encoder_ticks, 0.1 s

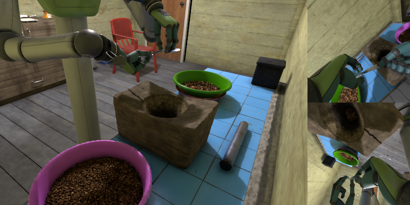R joints 33 13 -34 80 87 -76 120, 522 82 262, -5 98 19, -16 18 -97, 0, tips 15 40 124, 17 51 125, 6 45 63, -10 42 56, -22 42 51. L joints 25 22 -28 122 7 -99 41, 519 160 278, 8 0 -100, -99 -13 -8, 17, tips 16 -30 125, 24 -63 126, 6 -63 125, -10 -42 59, -22 -40 53. Camera 1055 -327 448, -67 56 -48, 62 78 4
2420,2191,1657,2962,3043,1188,3413,0,15,40,124,17,51,125,6,45,63,-10,42,56,-22,42,51,2334,2298,1724,3433,2123,921,2510,17,16,-30,125,24,-63,126,6,-63,125,-10,-42,59,-22,-40,53

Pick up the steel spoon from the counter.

2420,2191,1657,2962,3043,1188,3413,0,19,64,114,21,28,113,6,45,63,-10,44,55,-22,42,51,2335,2298,1725,3433,2124,919,2510,19,15,-29,125,23,-65,126,6,-65,125,-10,-39,63,-21,-40,56
